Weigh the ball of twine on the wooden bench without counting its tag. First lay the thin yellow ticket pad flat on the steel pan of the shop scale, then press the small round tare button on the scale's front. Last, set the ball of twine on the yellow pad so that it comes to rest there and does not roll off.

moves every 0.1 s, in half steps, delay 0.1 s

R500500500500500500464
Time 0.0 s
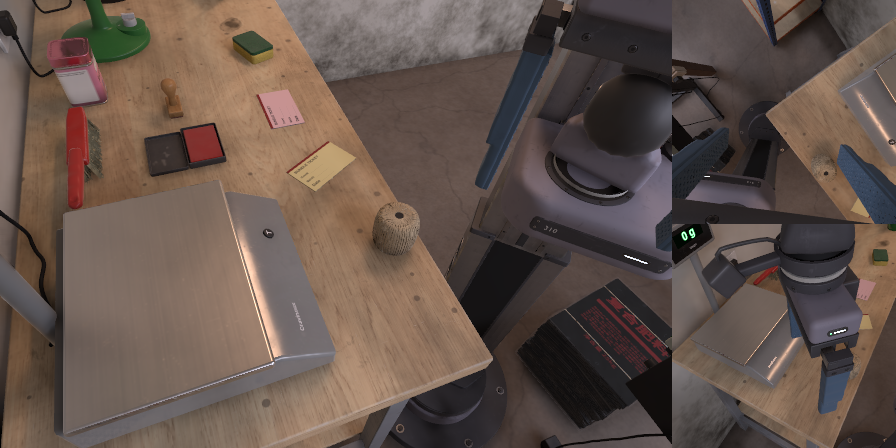C552 R550563307500600500408500540128e597508363

R493510519
R480528547498504501500
R467540574497506502500
R461546587497506502500
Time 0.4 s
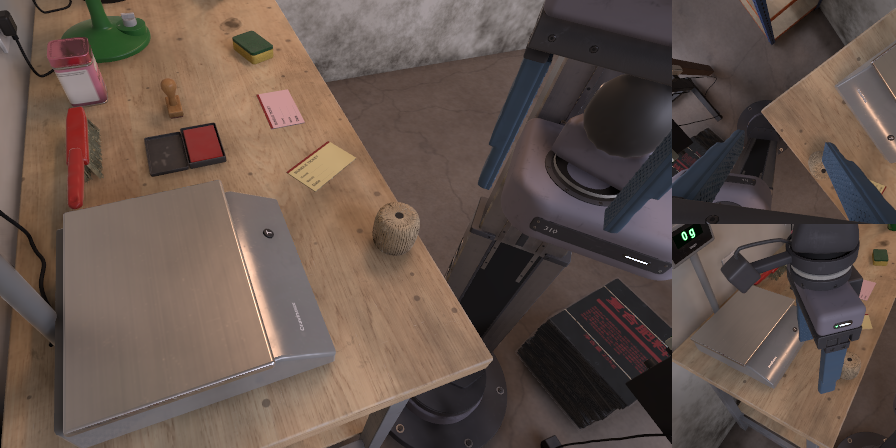C552 R546568315500600499409500542092e601508367

R459550590498506501500
R459552590499506503500
R459550590498506504500
R460550592498506504500
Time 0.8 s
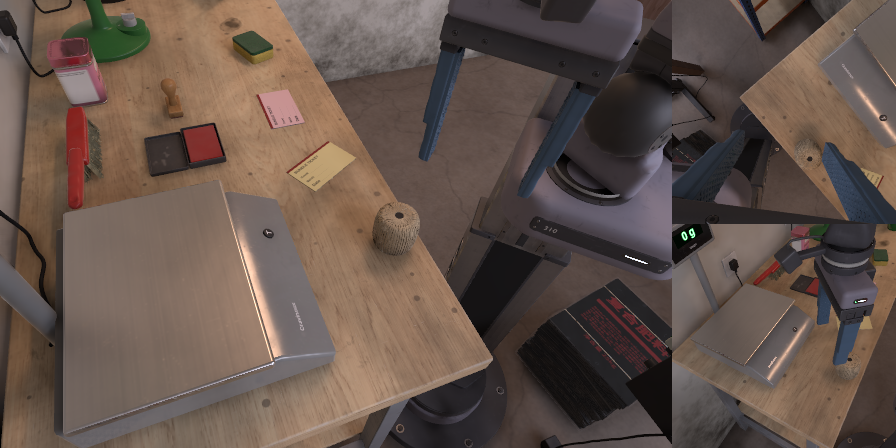C552 R537579334499600496411501546092e607509369

R460550592499506503500
R458552593499506503500
R458552593499506503500
R458552593499506503500
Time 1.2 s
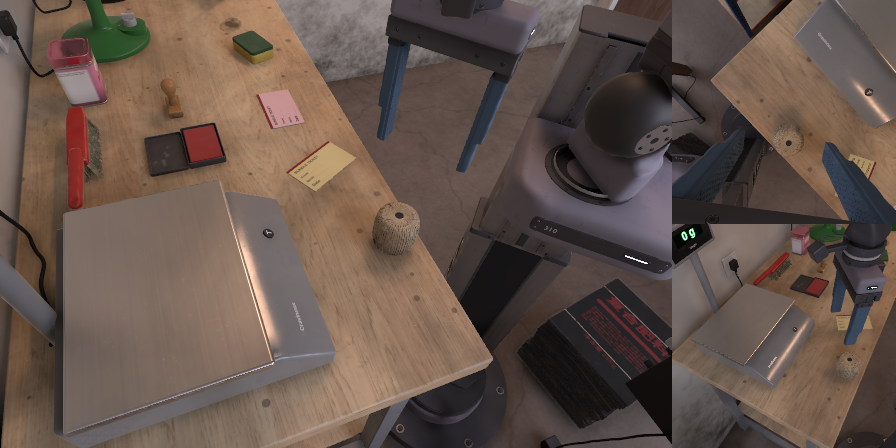C552 R530589351498600494413501550092e606509367

R460552592499506503500
R457552591499506503500
R457552591499506503500
R457554591499506503500
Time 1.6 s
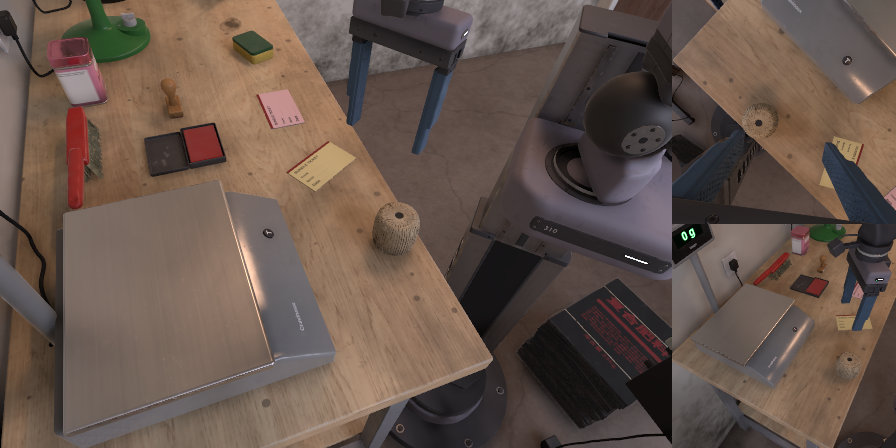C552 R521600371496600492415501553092e597508365

R458554593499506503500
R458552593499506503500
R457554591499506505500
R458556589499506505500
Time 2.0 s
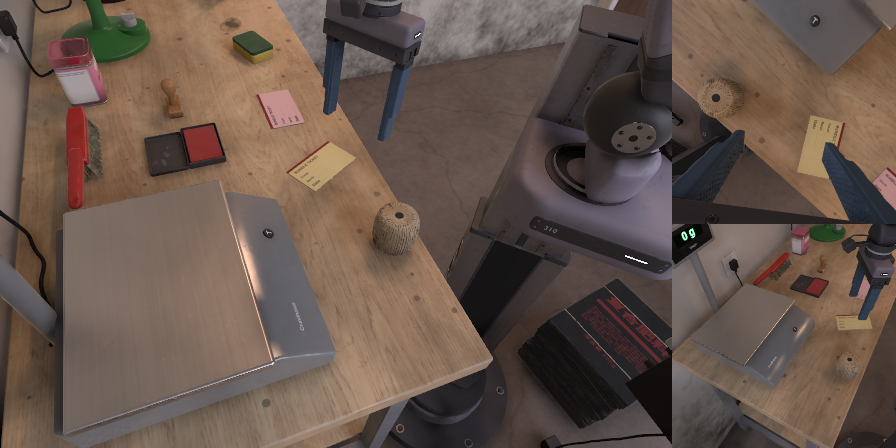C552 R512611390494599490418501557092e583510371

R460562585499506503500
R461572578499508503500
R465580558499506503500
R474586534499506503500
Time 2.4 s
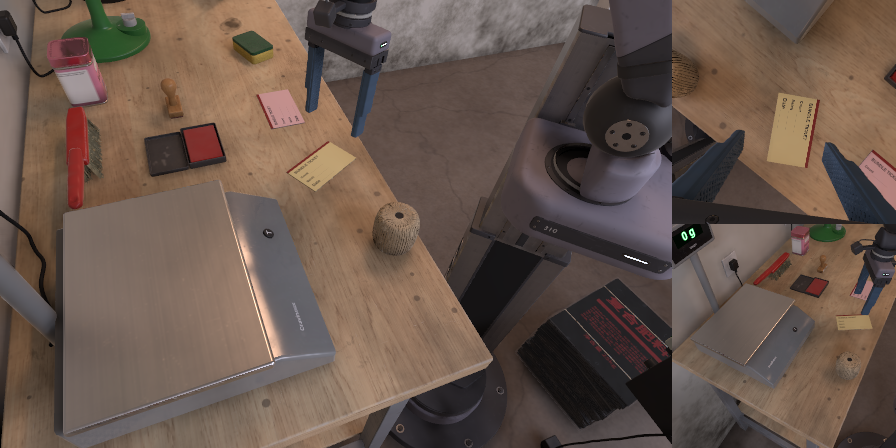C552 R504625407492599488421501561092e569517382

R483566515
R491530505
hold
hold
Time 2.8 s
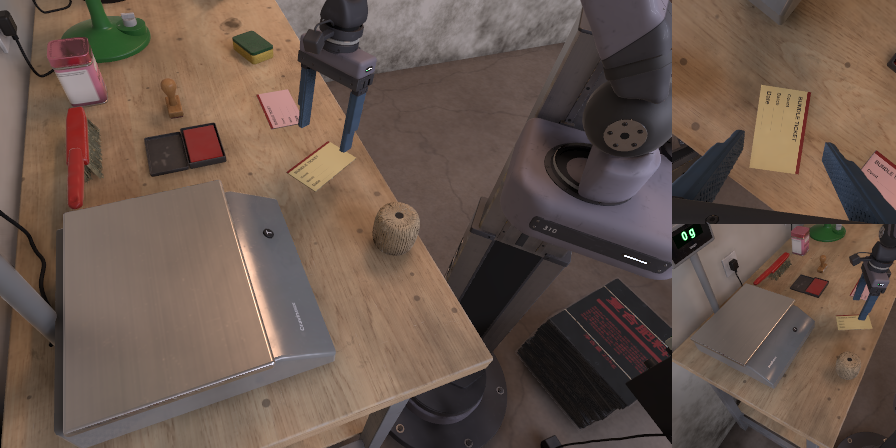C552 R501636410491599488422500563092e561523388

R499506498
R497532490
R494560483
R495566480
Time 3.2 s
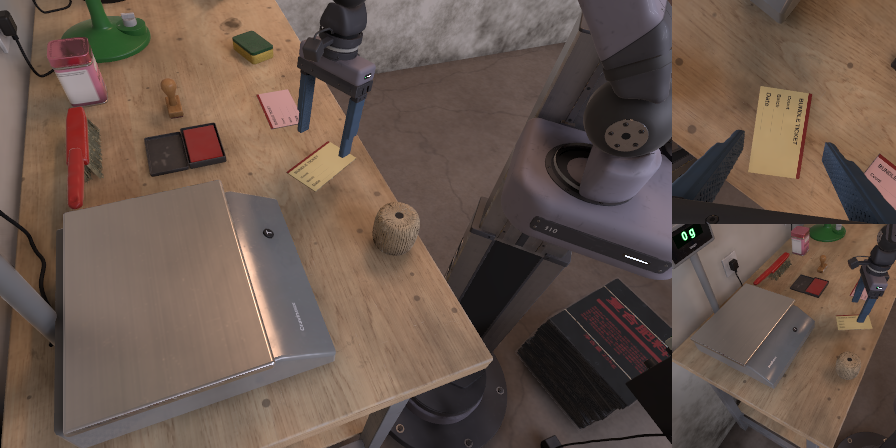C552 R501641409490599488422500563092e560524388

R495556484
R497538490
R499524494
hold
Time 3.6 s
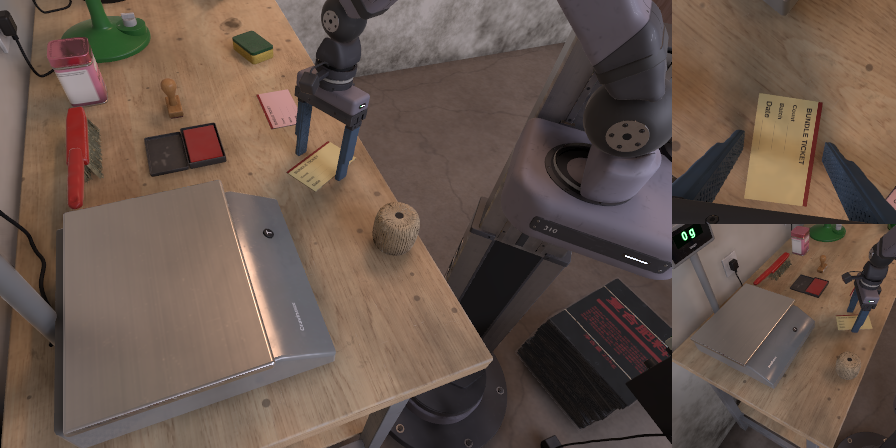C552 R500652406491599488422500563092e554529389

hold
hold
R499500498500500500482
hold
hold
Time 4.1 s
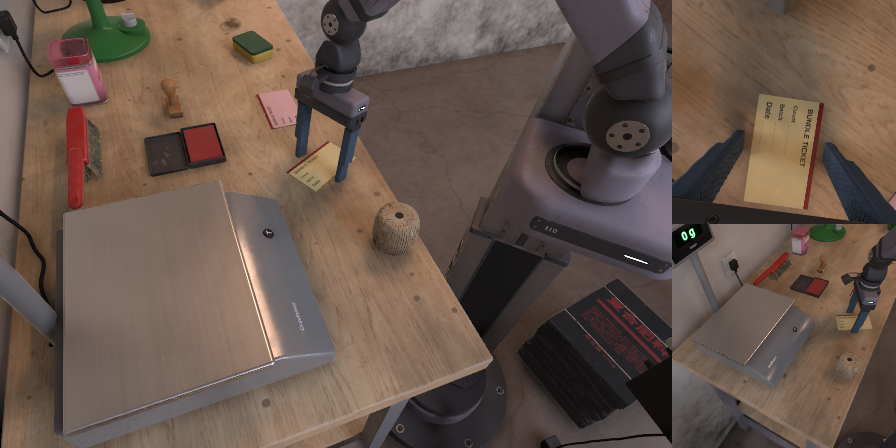C552 R500652406491599488422500563082e554529389

R500500500501500502497
R500496500
R499476498
R496454493
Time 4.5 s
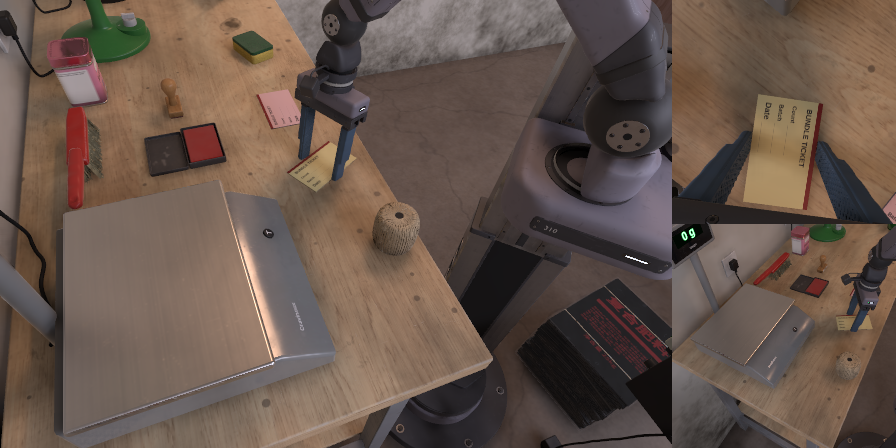C552 R500651406490599488422500563075e554528389

R487442478
R479444466
R484466474
hold
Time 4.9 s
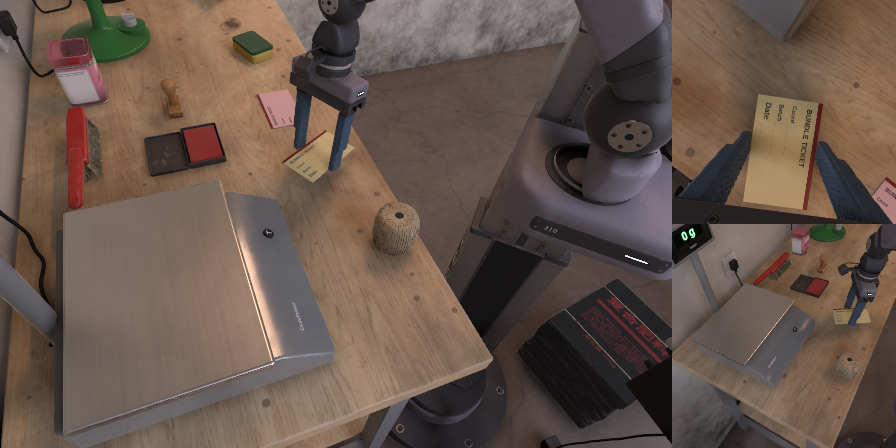C552 R497641402490599489422499562075e558524384

hold
R501500502497500499500
hold
hold
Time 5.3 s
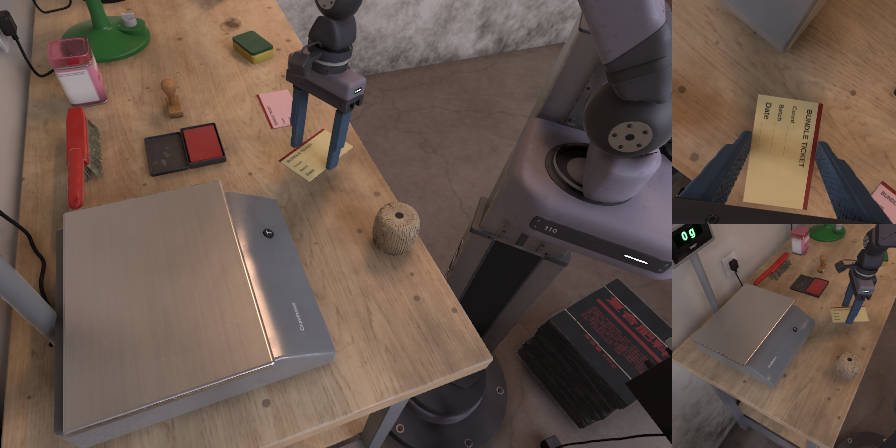C552 R497639400490599488422500563075e558523384

R483480468500508500495
R465458439500514500500
R455446422500518500500
R453446419500518500500
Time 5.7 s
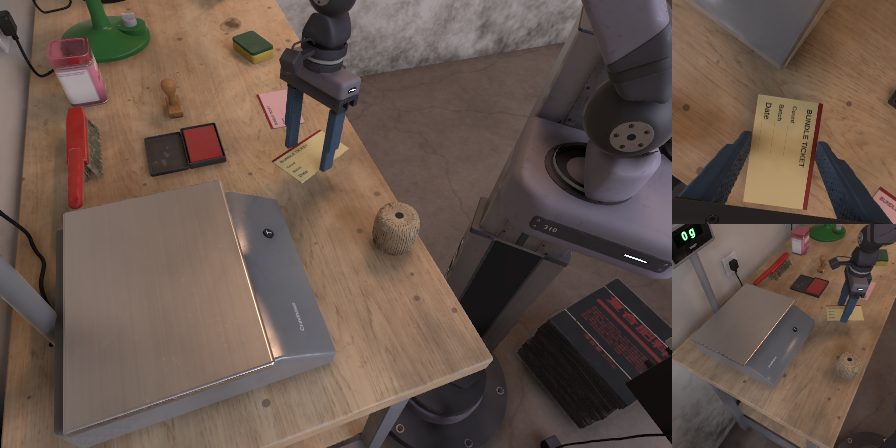C552 R492633392490599489426500568075e559521378

R452448417500518500500
R451450415498518501500
R450454413498520501500
R450458413498518501500
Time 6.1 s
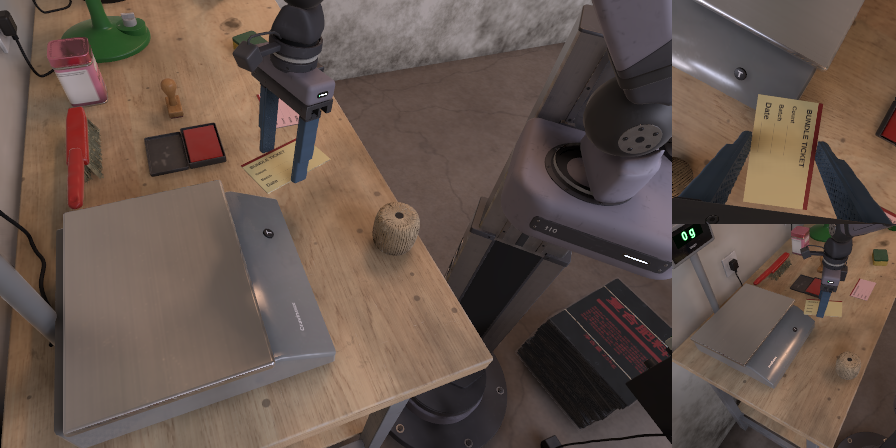C552 R483624376488599490435500576075e559521372

R451462411498518501500
R450468409498518501500
R447476408500520500500
R446486407500520500500
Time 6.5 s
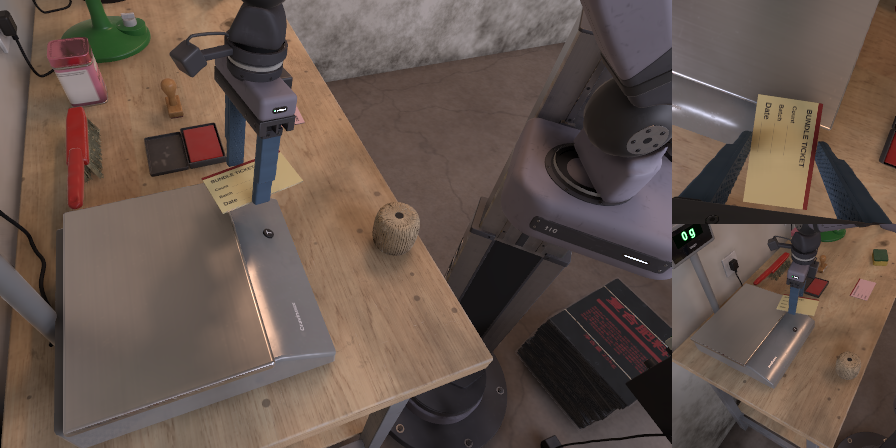C552 R472615357487599492446500584075e554523364

R447498406498518501500
R448510407498518501500
R451528415498514501500
R457542425498510501500
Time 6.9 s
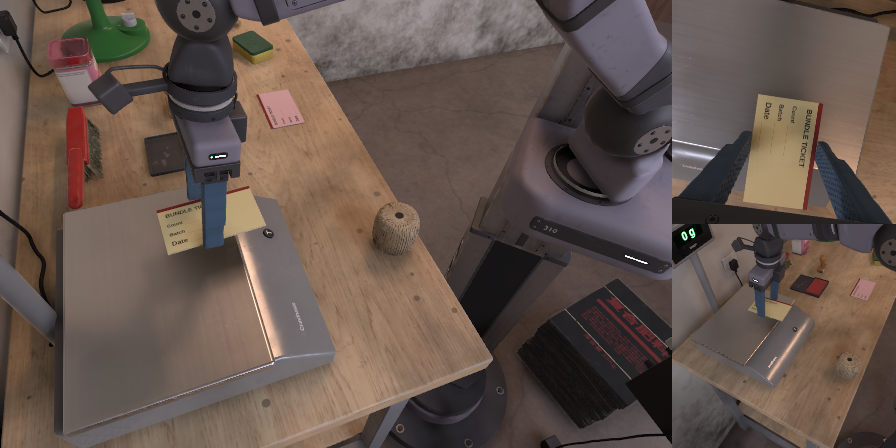C552 R461614337486599494459500591075e545533355

R471542448
R483536473
R493528488
R497522495
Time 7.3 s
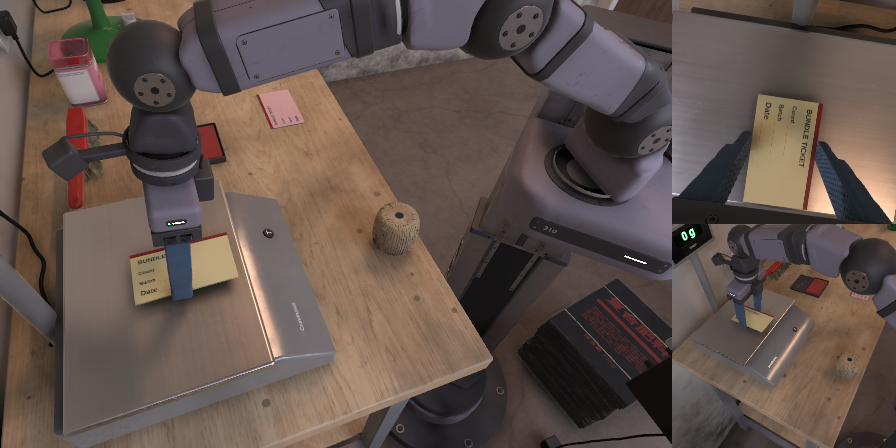C552 R454623326486599495463500593075e537544349

R498512497
hold
R500502500
hold
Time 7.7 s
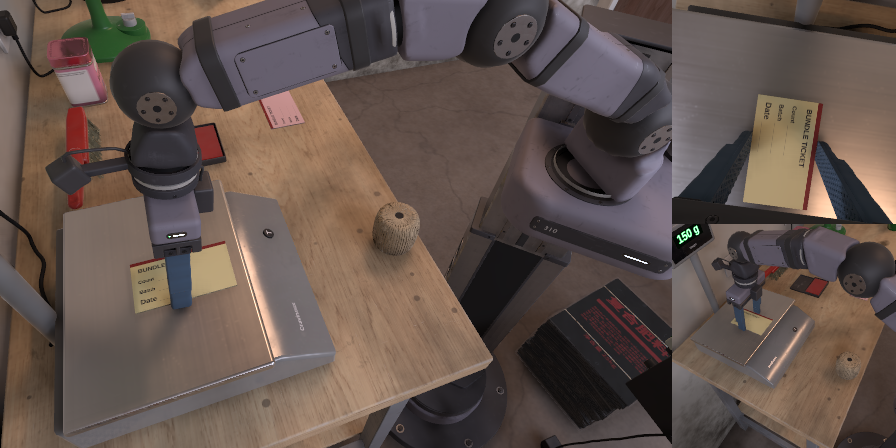C552 R454625325485599494463500593075e537546348

R500502500500502500517
hold
R499500503500500500500
R499500503
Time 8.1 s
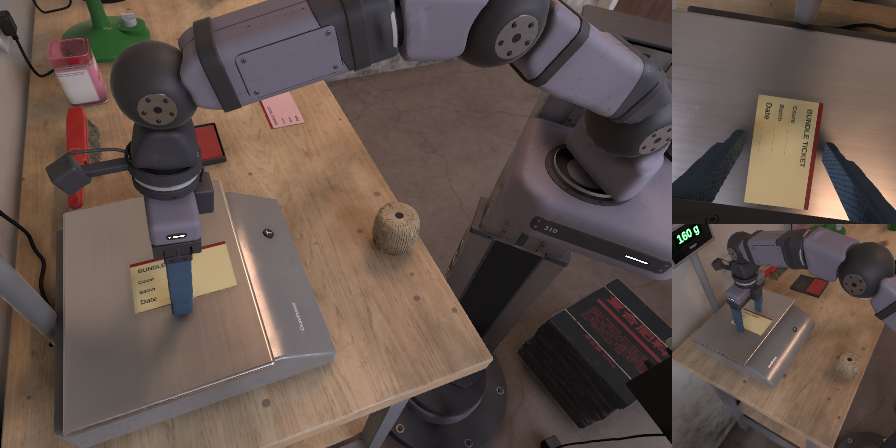C552 R454625325485599494464500593092e537546348

hold
hold
R511474507
R528452518500500500460
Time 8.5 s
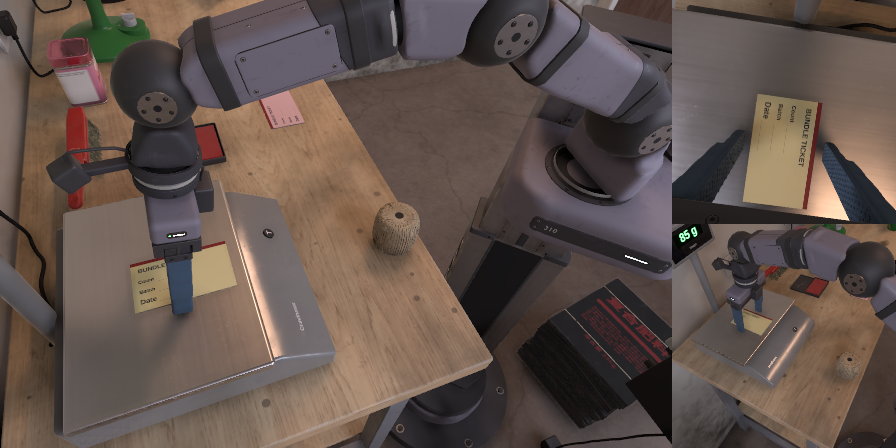C552 R454625325485599494464500593092e537546348

R551448537499500503460
R568464555499500503460
R575482567499500503460
R576498568498500501461
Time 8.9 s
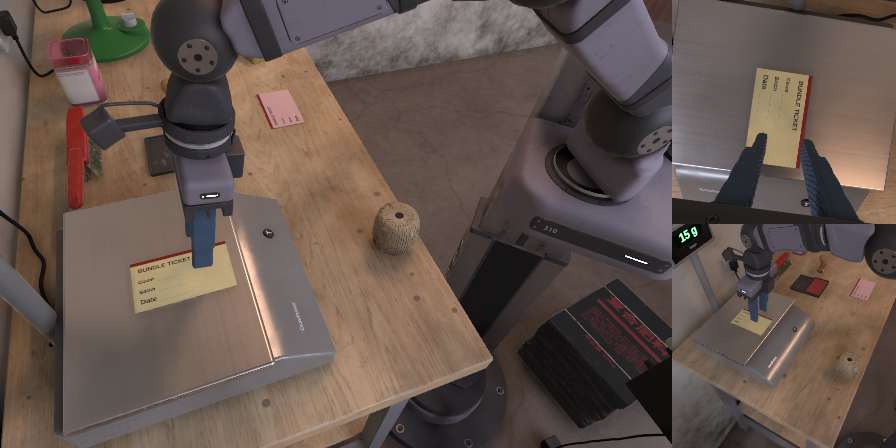C552 R464616332484598494464500593039e547531353

R576506568498500501500
R574514568
R559538558501500502500
R539564544501500502500
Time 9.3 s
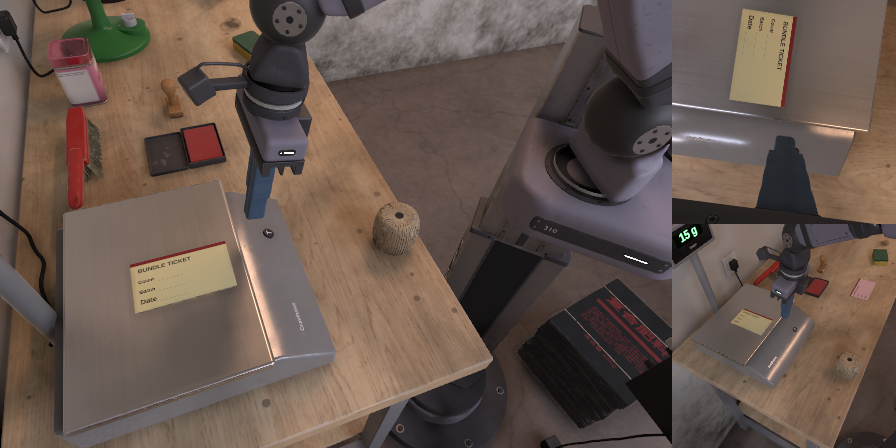C552 R480617347481598493464500593000e562518361

R513574522500500500500
R493568504
R487550498
R491530496
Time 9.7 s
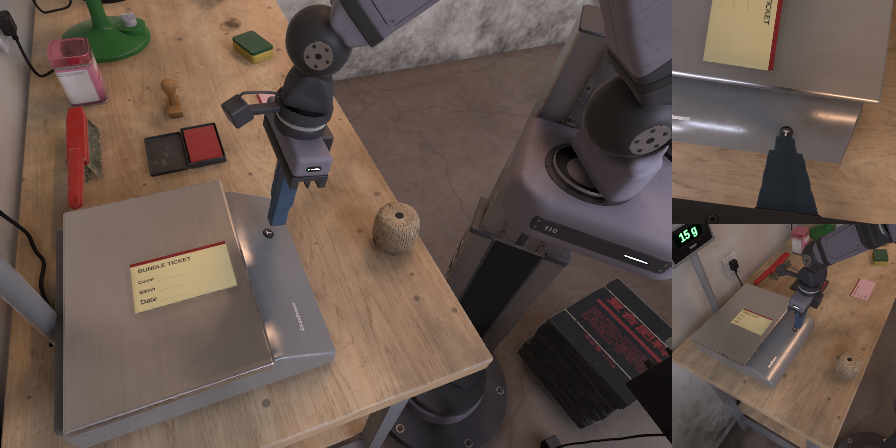C552 R484631353481598492464500593000e560520362

R493520497
R493516497
R497510499
hold
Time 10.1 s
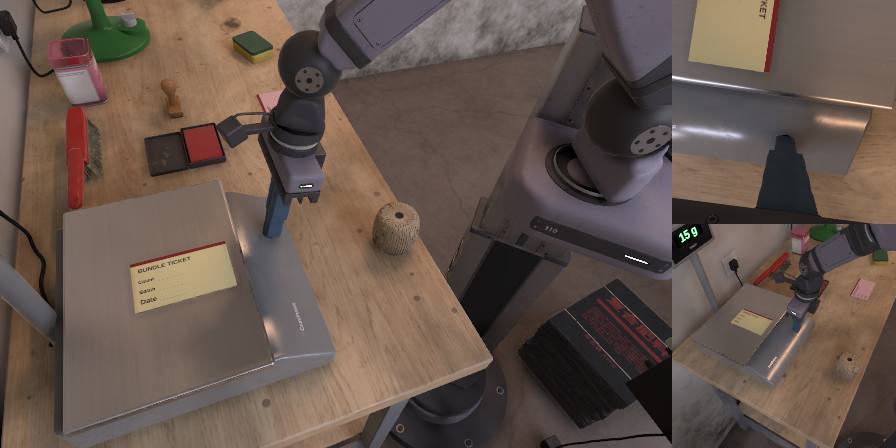C552 R482636352481598492464500593000e556522362

hold
R520482506502492499500
R545460512502480499540
R567454518501466497540
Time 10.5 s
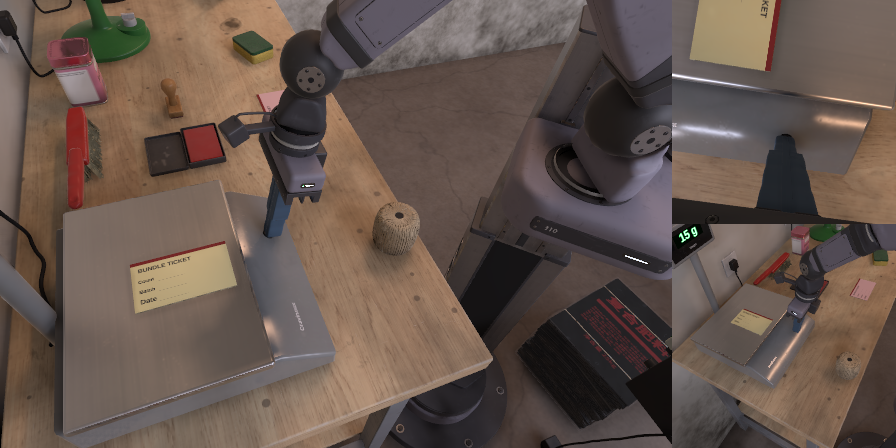C552 R483635353481598492462500592000e558521362

R581462521501454497540
R585476521501448497540
R590486521502448496540
R591494519502448496533
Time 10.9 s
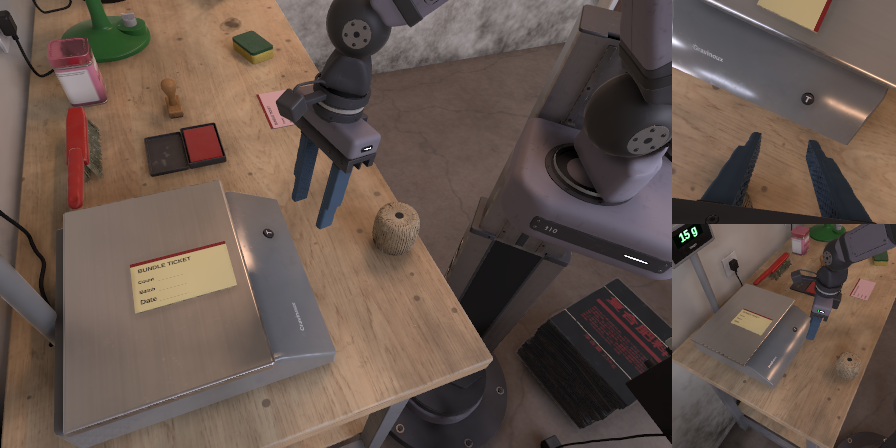C552 R499627357485598487435500576066e572514365

R591498519503446498500
R592502521503446498500
R590508521503448498500
R580520517503450498500
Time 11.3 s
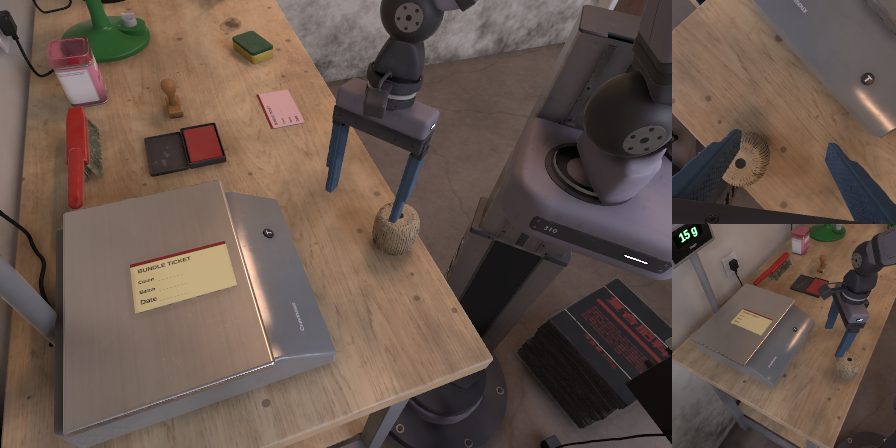C552 R522627362492598484409499541099e588509367

R568528512503454498500
R539522507503470498500
hold
hold
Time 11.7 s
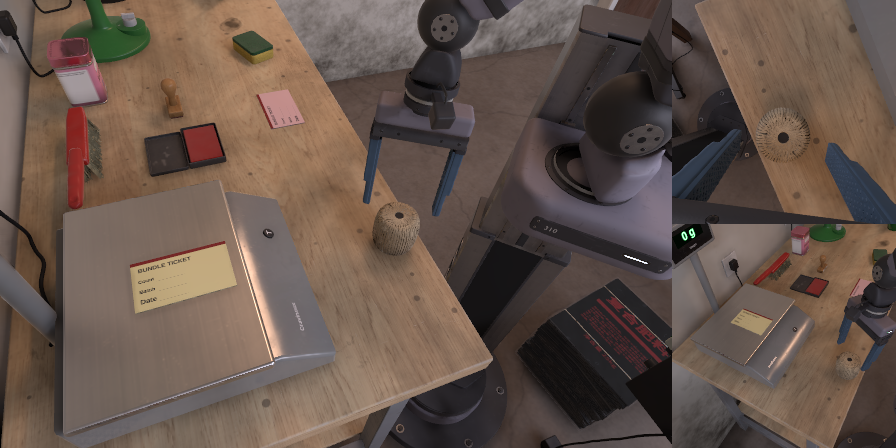C552 R533631364497599485401499515099e590509367

R500500500
R500504500499500498497
R500530496
R498558492
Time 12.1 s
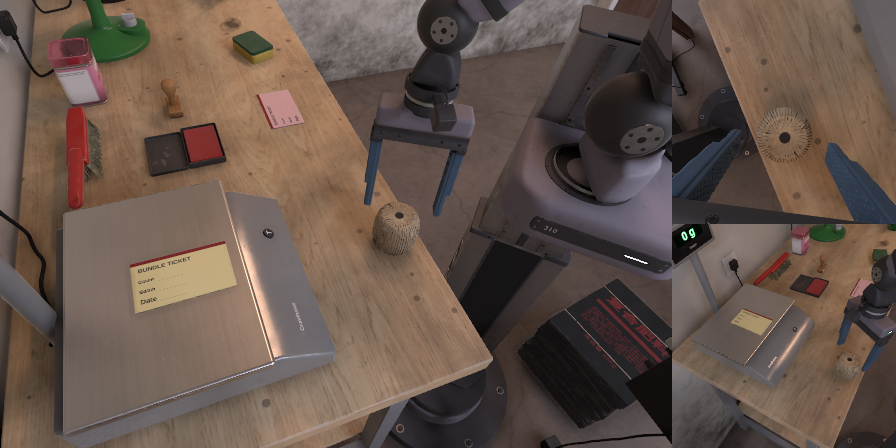C552 R533632364498599485401500515096e587509367

R498568492
R498562492
R500548493
R500534496
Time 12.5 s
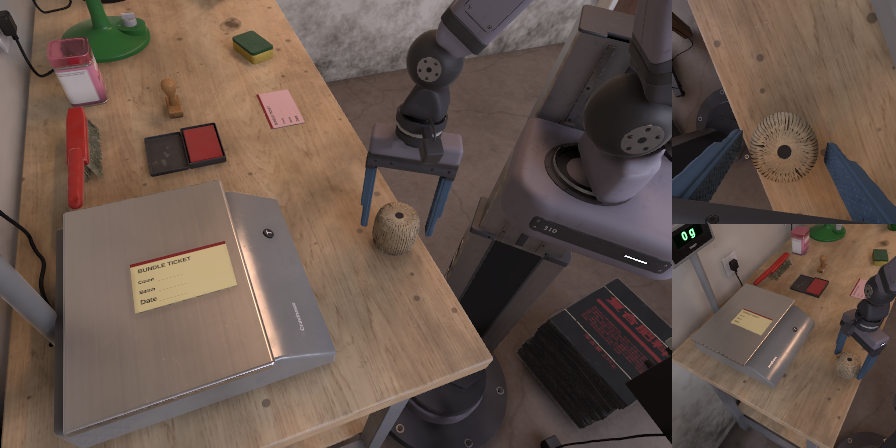C552 R533646362498599484401501515096e575513368

R499516498
hold
hold
R500500500501500502470
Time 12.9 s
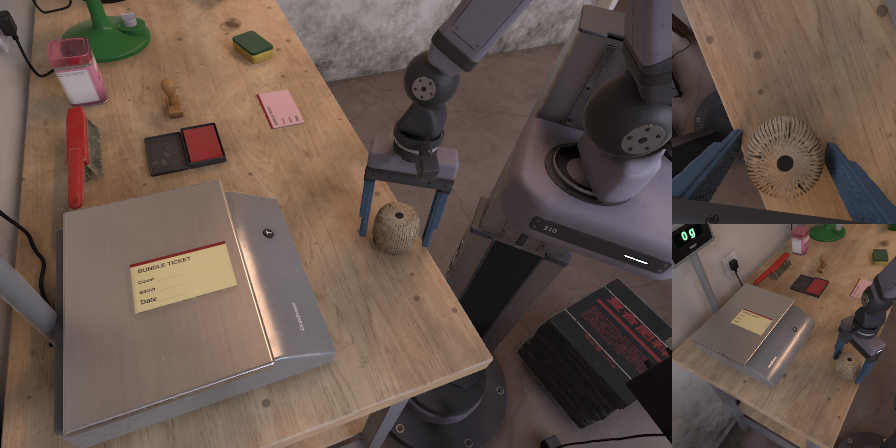C552 R533649362498599484401500515096e573513368

hold
hold
hold
hold
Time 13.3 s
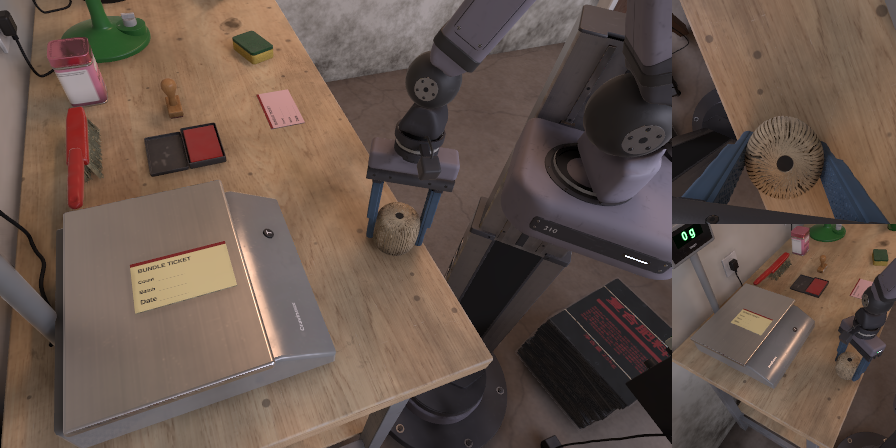C552 R533649362497599485401500515072e573513368

R500500500499500498492
hold
hold
R496476498501500502490
R491452496
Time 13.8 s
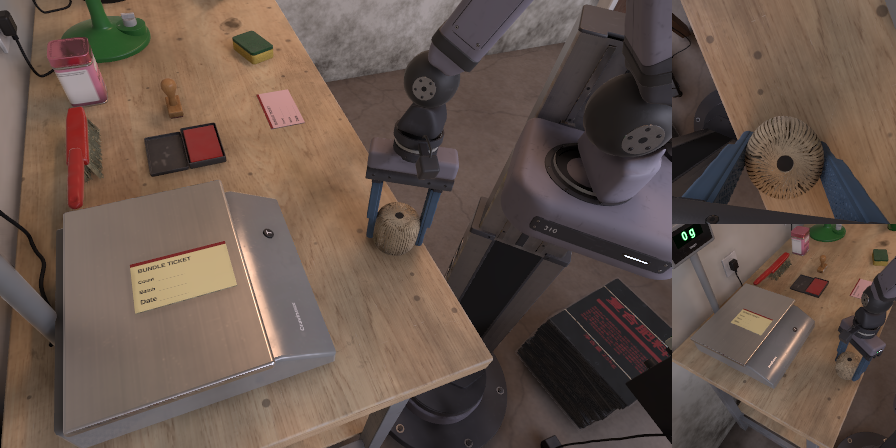C552 R533649362498599484401500515072e573513368

R478440490500500500500
R466444483
R473464486
hold
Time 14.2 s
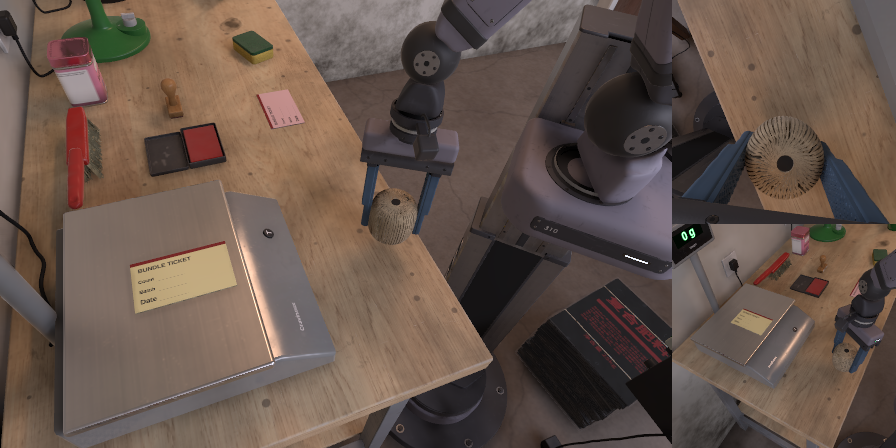C552 R529638360498599485401500515072e580511367

hold
hold
hold
hold
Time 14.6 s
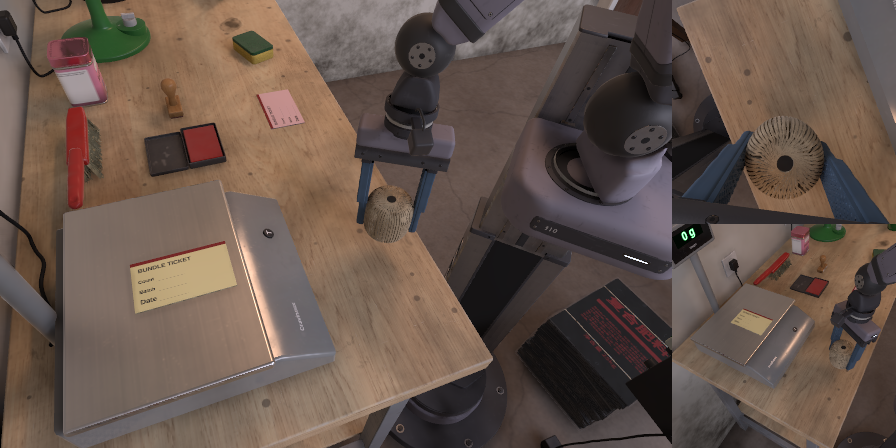C552 R527636359498599485401500515072e581511366

R471478487500514500500
R441456472500530500500
R424446464500536500500
R419446463498538501500
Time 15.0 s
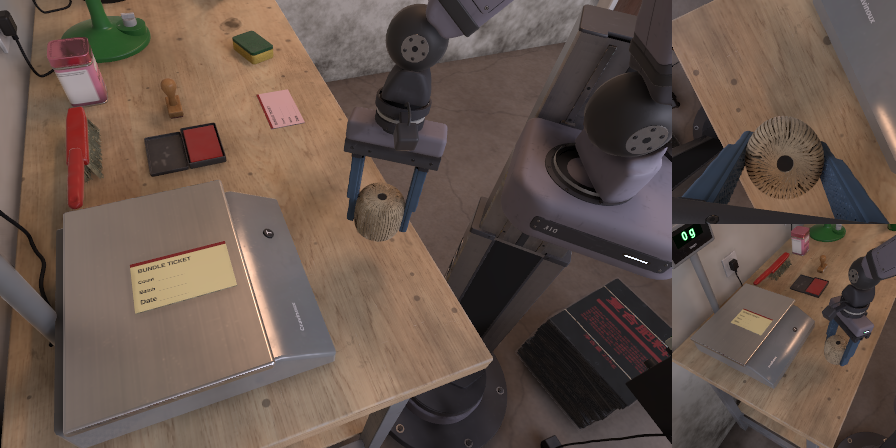C552 R521631356496599485403500525072e580511366

R416446462498538501500
R416448462498538501500
R415452460498540501500
R414456459498540501500
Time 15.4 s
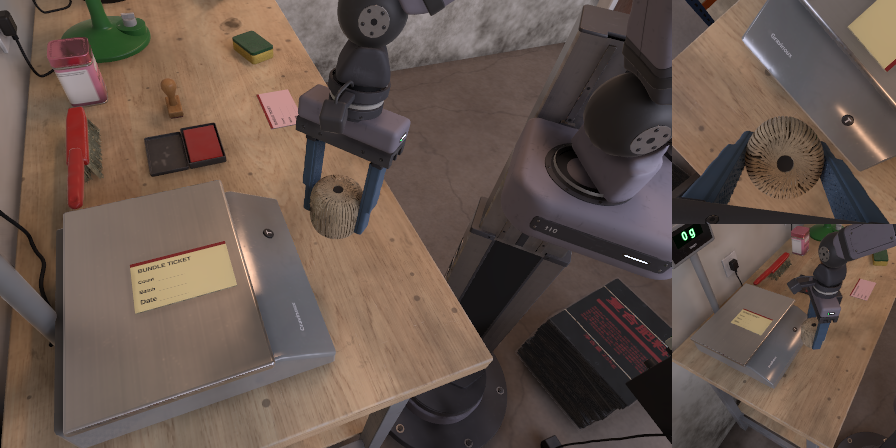C552 R504620348492599487414500551072e575512363

R411460458500540500500
R410466459500540500500
R407478458499538503500
R406488457499538503500
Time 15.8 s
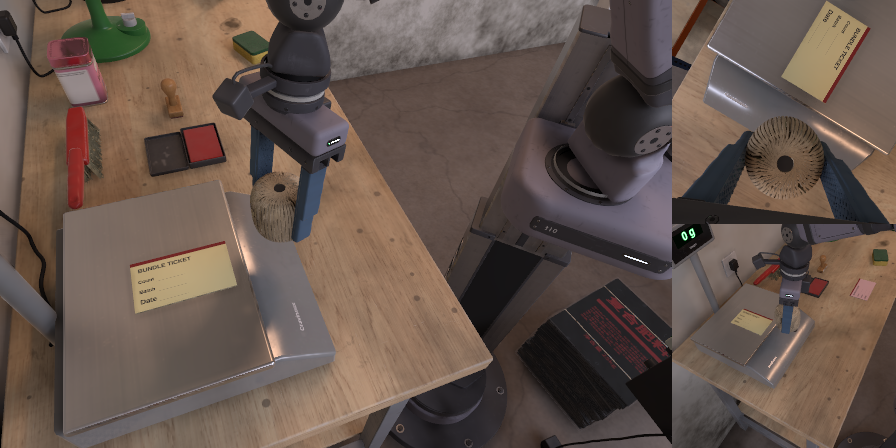C552 R485611339489599490433500574072e563518359

R406500457499540503500
R408514455498538501500
R420532464498528501500
R437544470499516503500
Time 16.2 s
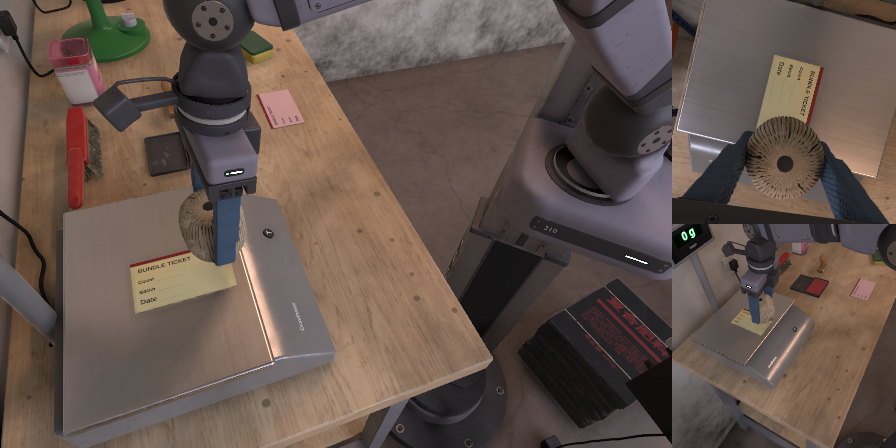C552 R463612329487599494459500591072e543536351

R461538482
R480526491
R491518496
R495516499
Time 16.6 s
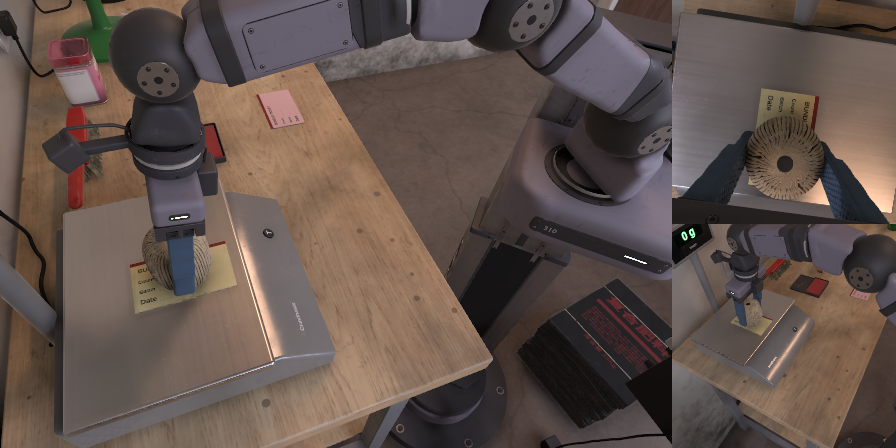C552 R456620325486599495464500593072e539543349

R497510499
hold
hold
R500502500500500500510
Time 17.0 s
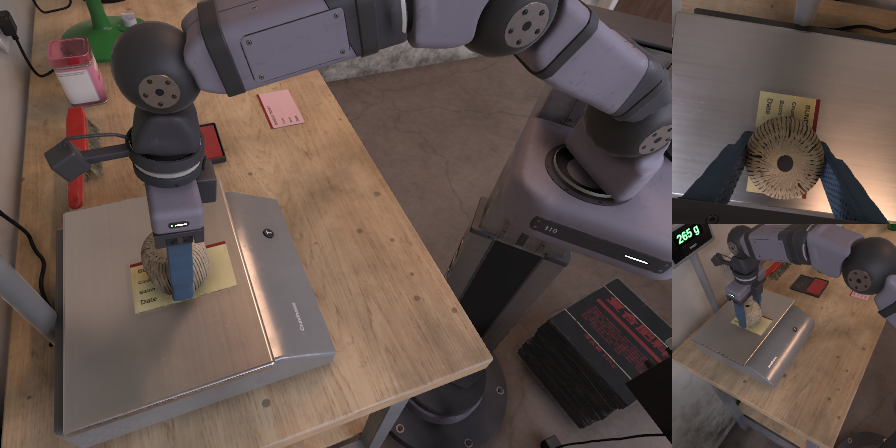C552 R455621325485599495464500593072e538543349

R500500500500500500532
hold
hold
hold
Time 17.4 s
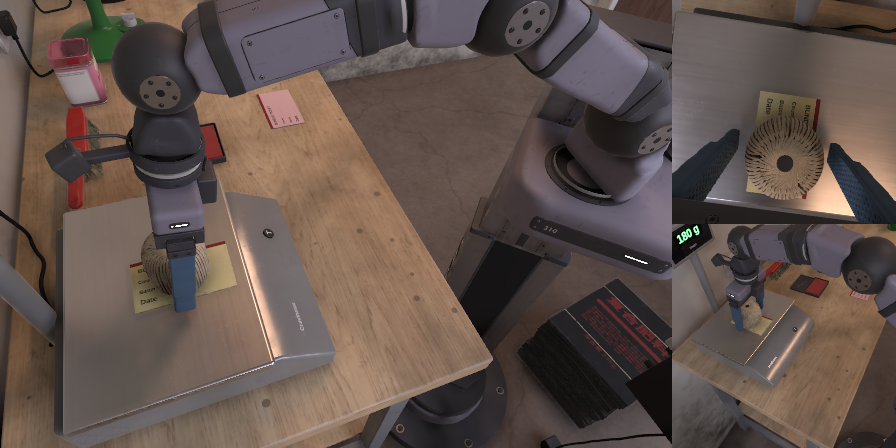C552 R455622325485599495464500593104e538543349

R501494502
R507466503
R512434504
R521412508
